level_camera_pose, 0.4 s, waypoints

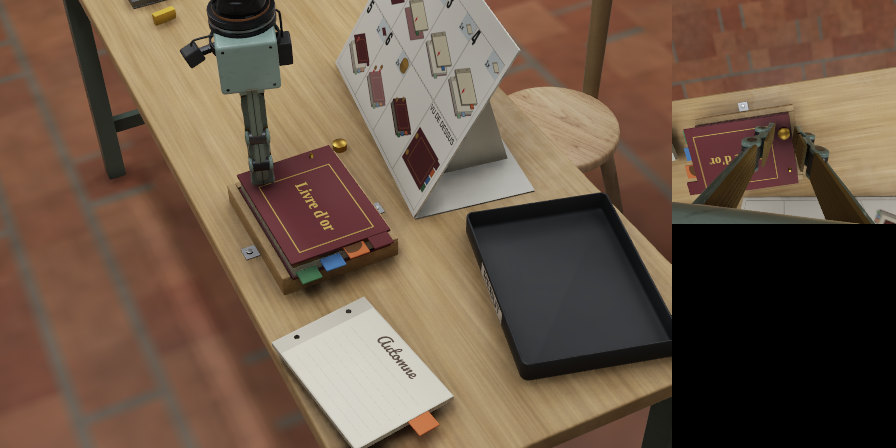R -164 1044 1262, 0 100 0, -14 0 99, 36. Camera 1130, -3 68 73, 100 5 0
R459761566500600500486500599036

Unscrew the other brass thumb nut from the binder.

R459761566500600500486500599011
